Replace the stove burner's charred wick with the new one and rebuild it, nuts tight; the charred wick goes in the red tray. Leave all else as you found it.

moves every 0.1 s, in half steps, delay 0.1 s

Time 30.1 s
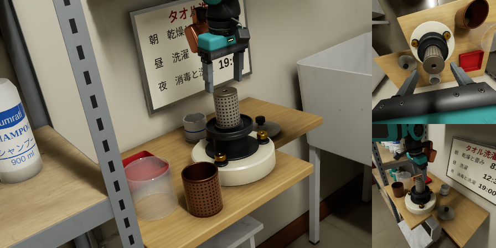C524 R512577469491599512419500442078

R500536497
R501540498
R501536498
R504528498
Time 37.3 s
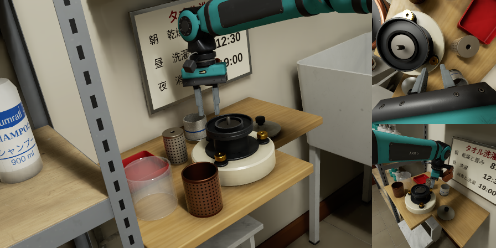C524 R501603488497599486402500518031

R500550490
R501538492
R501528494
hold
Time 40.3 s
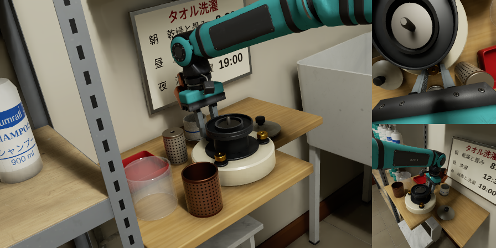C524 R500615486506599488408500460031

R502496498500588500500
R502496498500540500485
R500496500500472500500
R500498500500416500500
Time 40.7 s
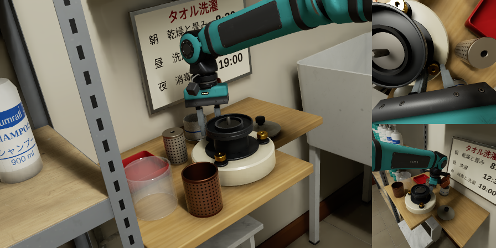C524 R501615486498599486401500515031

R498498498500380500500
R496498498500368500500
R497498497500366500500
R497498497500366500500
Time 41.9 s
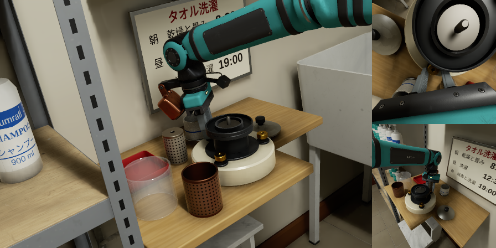C524 R500615486513599495464501407031

R506496501500634500500
R506496500500634500500
R506498502500634500500
R504498500500626500500
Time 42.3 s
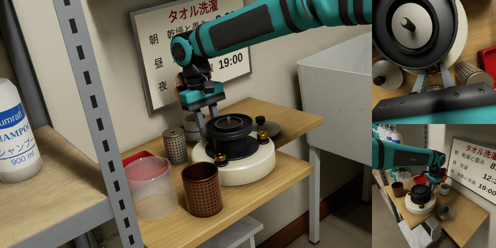C524 R500615486506599487408500460031

R502498498500590500500
R502496498500540500485
R500496500502470500500
R498496500502416500500
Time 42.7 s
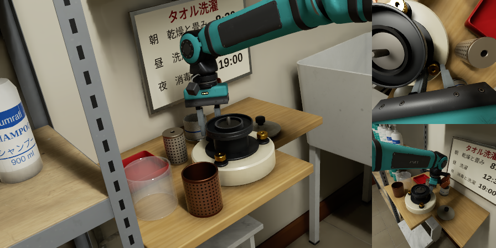C524 R501615486498599486401500516028

R498496498500382500500
R496498498500368500500
R497498497500364502500
R497498497499364502500
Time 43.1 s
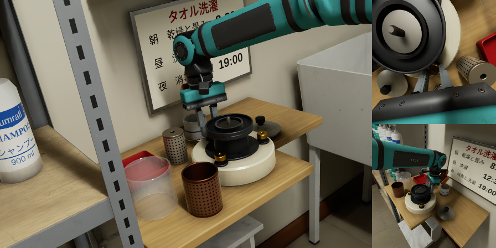C524 R500615486506599488408501460025

R498498496499366502500
R499498496499374501500
R500498496498410501500
R499498498498460501510
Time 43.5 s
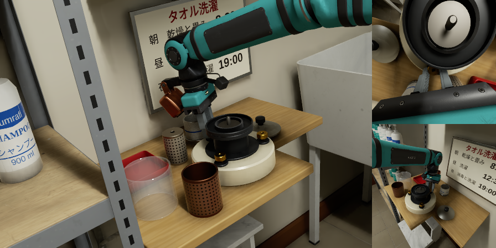C524 R500615486513599496465501406025

R500498500498528500506
R502496502500584500500
R505496503500618500500
R505496502500632500500
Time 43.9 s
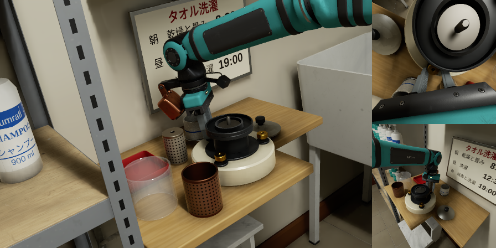C524 R500615486513599495464500407031

R506498501500634500500
R506498500500634500500
R507496500500634500500
R506496501500626500500
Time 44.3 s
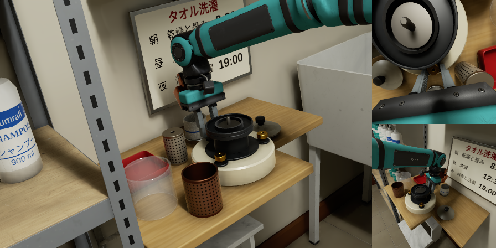C524 R500615486506599488408500460031

R504498499500590500500
R502498498500540500485
R500496498500470500500
R498496498500416500500
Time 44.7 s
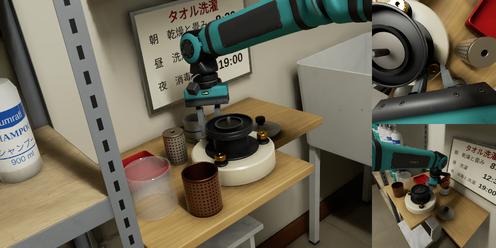C524 R501615486498599486401500516026

R498496498500382500500
R496496498500370500500
R497496497500366500500
R497496497500364500500
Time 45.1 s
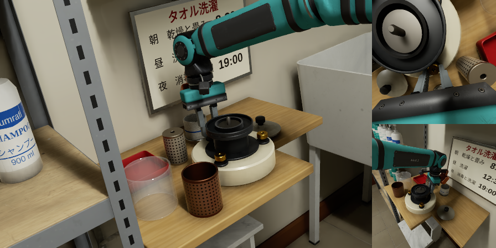C524 R501615486505599487405500469025

R498496496500366500500
R499496496500374500500
R500496496498412501500
R501496497498460501510
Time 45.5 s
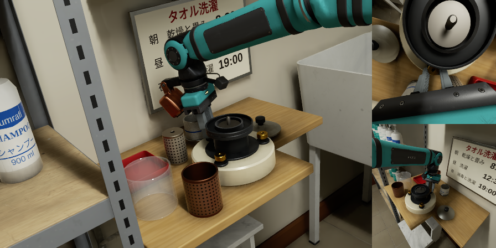C524 R500615486513599496465501406025

R502496500500528500506
R502496502500584500500
R503498503500618500500
R503498503500630500500
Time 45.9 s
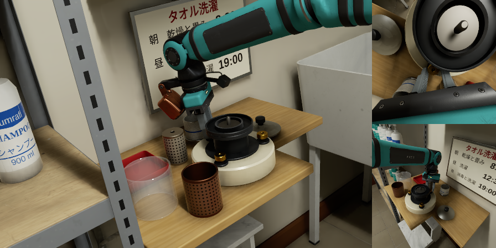C524 R500615485513599496464501407031

R506498501500634500500
R506498500500634500500
R507498500500634500500
R506496501500626500500
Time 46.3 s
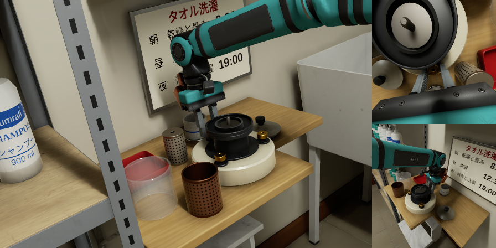C524 R500615486506599487408500460031

R504496499500590500500
hold
hold
hold
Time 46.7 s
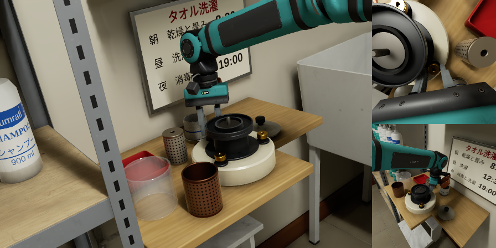C524 R501615486498599486401501517031

hold
R500498498500456502485
R498498498500412502500
R496498499500378500500
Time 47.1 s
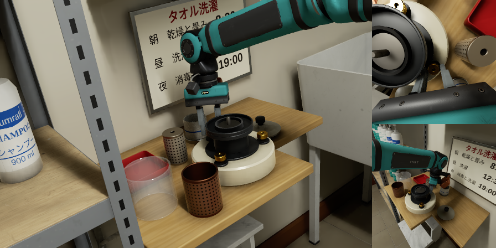C524 R501615486498599486401500513031

R496498498500368500500
R497498497500366500500
R497498497500366500500
R498498496500366500500
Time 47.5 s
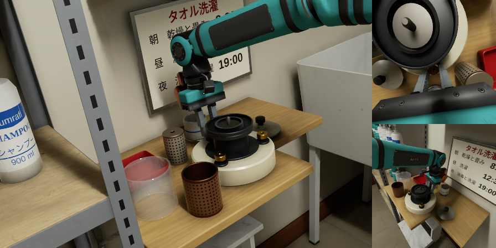C524 R500615486508599489419500442025

R499498496500372500500
R500498496500410500500
R501498497500460500510
R502498500500530500506
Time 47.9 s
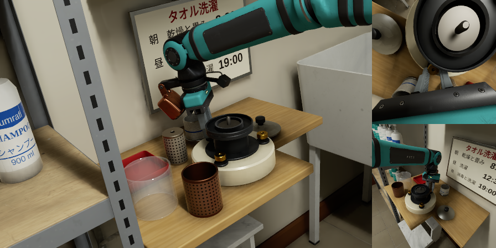C524 R500615485514599497479500402025

R502498502500584500500
R503498503500618500500
R503498503500630500500
R506496501500634500500
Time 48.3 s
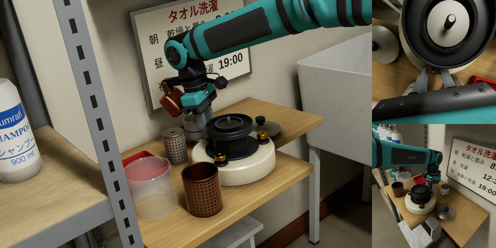C524 R500615486513599494455500410031

R506496500500634500500
R507496500502634501500
R506498501500626500500
R504498499500590500500
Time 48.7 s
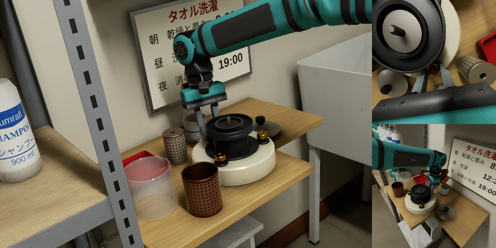C524 R501615486503599487402500479031

R502498498500540500485
R500498498500470500500
R498496498500416500500
R498496498500382500500
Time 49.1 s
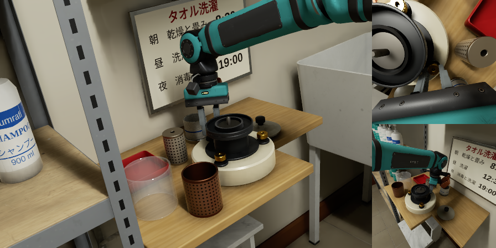C524 R501615486499599486401500511025

R496496498500368500500
R497496497500364500500
R497498497499366502500
R498498496499366502500
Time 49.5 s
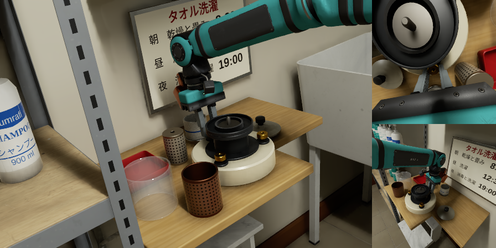C524 R500615486509599489419501442025

R499498496499374501500
R500498496498410501500
R501498497498462501510
R502498500500530500506
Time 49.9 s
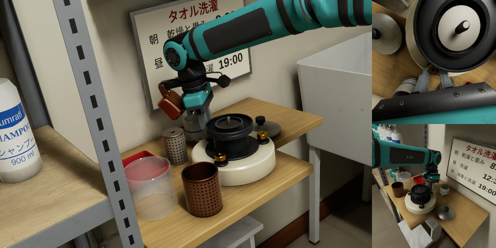C524 R500615485514599498479501402025

R502496502500584500500
R503496503500618500500
R505496502498630501500
R506498501500634500500
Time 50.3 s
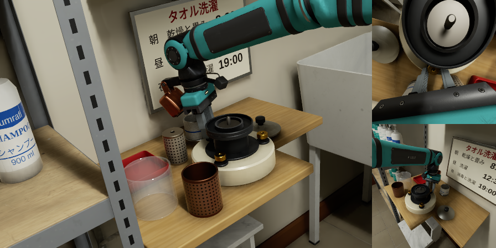C524 R500615486512599493447501415031

R506496500500634500500
R506496499500634500500
R504496500500626500500
R504498499500588500500
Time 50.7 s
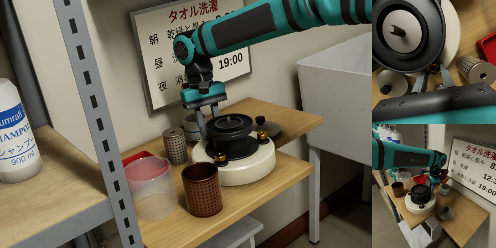C524 R501615486503599486402500479031

R502498498500540500485
R500498500500472500500
R498498500502416500500
R498498498502382500500
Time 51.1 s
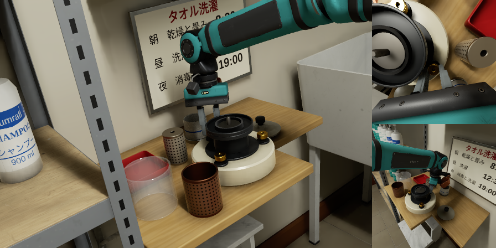C524 R501615486499599486401500511025

R496498498500368500500
R497498497500364500500
R497498497499364502500
R498498496499366502500
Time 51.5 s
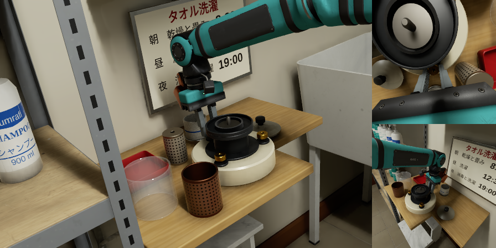C524 R500615486509599489419501442025

R499498496499374501500
R500498496498410501500
R499498498498460501510
R500498500500530500506
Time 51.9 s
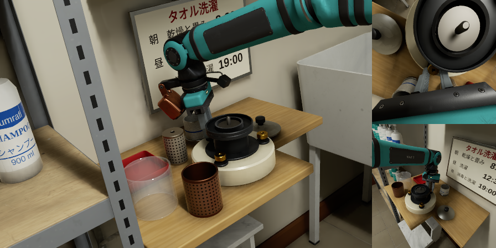C524 R500615485514599498478501402025

R502498502500584500500
R505496503500618500500
R505496502498630501500
R506496501500634500500
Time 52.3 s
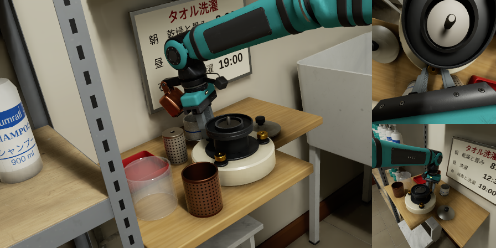C524 R500615486512599493447501415031

R506498500500634500500
R506496499500634500500
R504496500500626500500
R504498499500590500500
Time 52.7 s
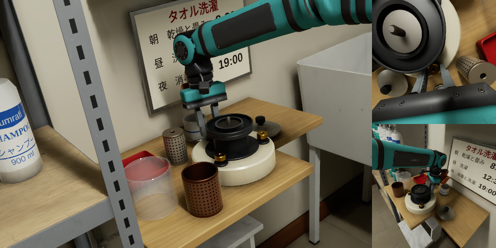C524 R501615486503599487402500479031

R504498498500540500485
R500498500500470500500
R498496500500416500500
R496496498500382500500
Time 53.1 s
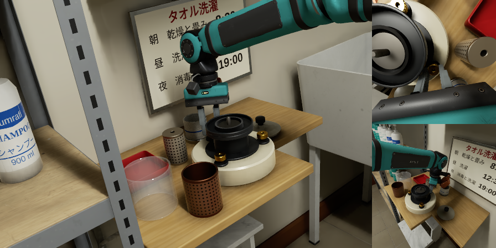C524 R501615486499599486401500511025

R496496498500368500500
R497496497500364502500
R497496497499364502500
R498496496499366502500
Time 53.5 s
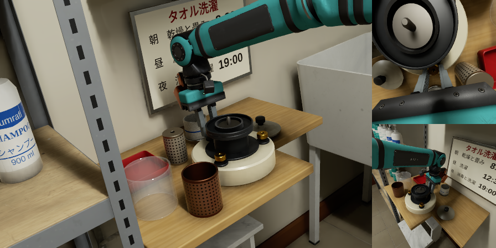C524 R500615486509599489418501442024

R499496496499372501500
R498496497498410501500
R499498498500460500510
R500496500500530502507
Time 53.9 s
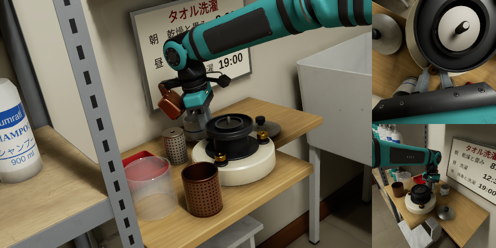C524 R500615485514599497479500402024

R502496502500584502500
R505498503498618500500
R505498502498632501500
R506498501500634500500
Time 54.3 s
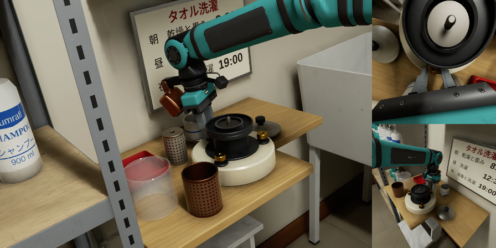C524 R500615486512599493447500415031

R506496500500634500500
R506496499500634500500
R504498500500626500500
R504498499500590500500
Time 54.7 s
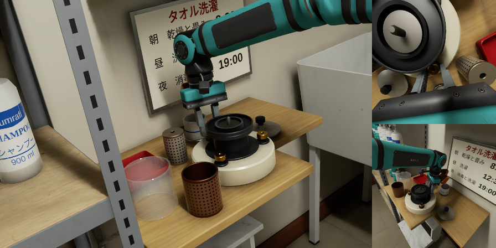C524 R501615486503599487402500479031

hold
hold
hold
hold
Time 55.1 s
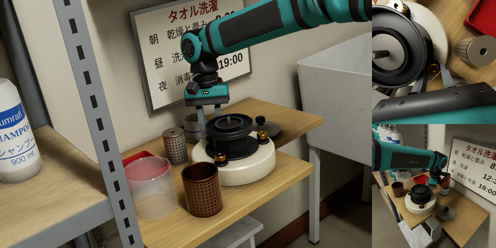C524 R501615486498599486402500518031

R500496498500456500484
R498496498500410500500
R496498499500378500500
R496498498500368500500
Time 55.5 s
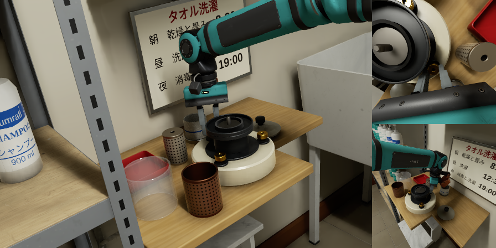C524 R501615486501599486400500497024

R497498497500366500500
R497498497500366500500
R498498496500366500500
R497498494500372500500
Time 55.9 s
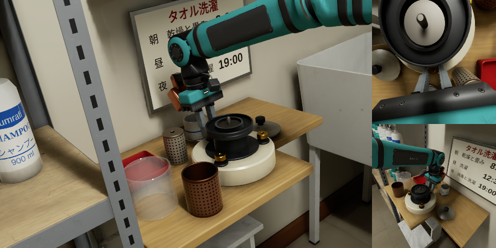C524 R500615486511599491432500427023

R500498496500410500500
R499498498498460501510
R502498500498530500508
R502498502500584500500
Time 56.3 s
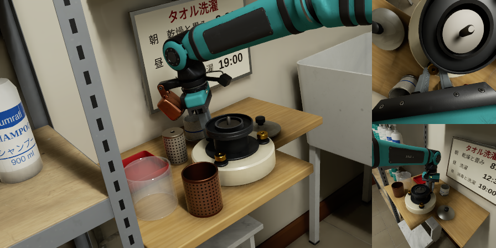C524 R500615485514599498483500401031

R505498503500618500500
R505498502500630500500
R506498501500634500500
R506496500500634500500
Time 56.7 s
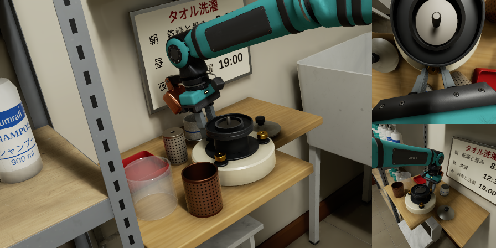C524 R500615486511599492439500421031

R504496501500634500500
R504496500500626500500
R504498499500590500500
R504498498500540500485
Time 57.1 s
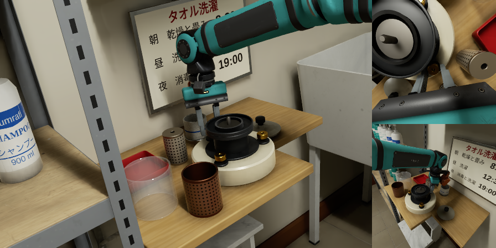C524 R501615486502599486401500489031

R500498500502472500500
R498498498502416500500
R496498498500380500500
R496498498500368500492
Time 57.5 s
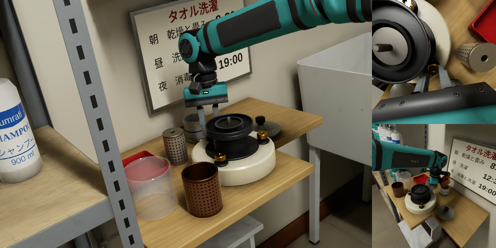C524 R501615486501599486400500497023

R497498497500364502500
R497498497499364502500
R498498496499364502500
R497498494500372500500
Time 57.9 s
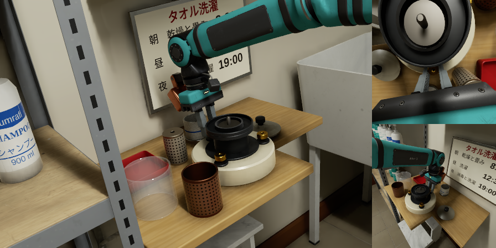C524 R500615486510599490425501434023

R498498497500410500500
R499498498498462501510
R500498500498530500508
R502498502500584500500
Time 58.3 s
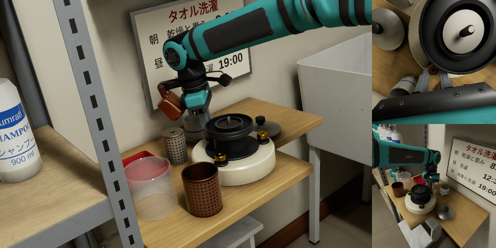C524 R500615485514599498483500401023

R505498503500618500500
R505496502500630500500
R506496501500634500500
R504496502500634500500
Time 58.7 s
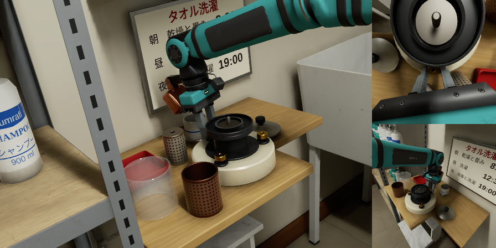C524 R500615486511599492439500421031

R507496500500634500500
R504496500500626500500
R504498499500590500500
R502498498500540500485
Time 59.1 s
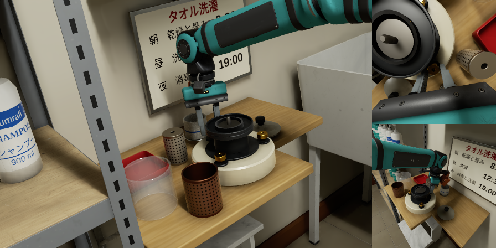C524 R501615486502599486401500489031

R500498498502470500500
R498498498502416500500
R496498498500382500500
R496498498500368500492
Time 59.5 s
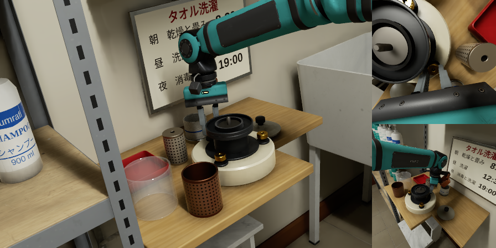C524 R501615486501599486400500497023

R497498497500364500500
R497498497500364500500
R498498496499364502500
R497498494499372501500
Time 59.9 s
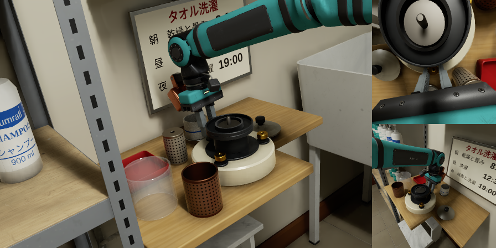C524 R500615486510599491432501427023

R500498496500410500500
R499498498500462500510
R500498500498530500508
R502498502498584500500
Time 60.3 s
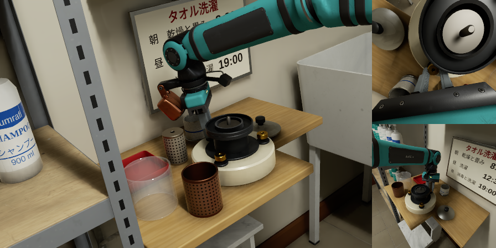C524 R500615485514599498482501402025

R505496503500618500500
R505496502500630500500
R506496501500634500500
R506498500500634500500
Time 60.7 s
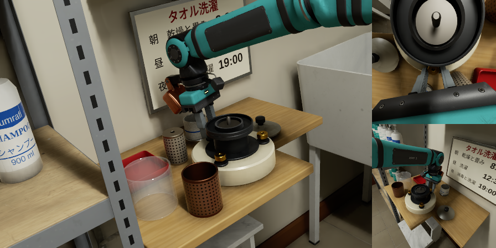C524 R500615486510599491431500427031

R507498500500634500500
R504496500500626500500
R504496499500590500500
R502498498500540500485
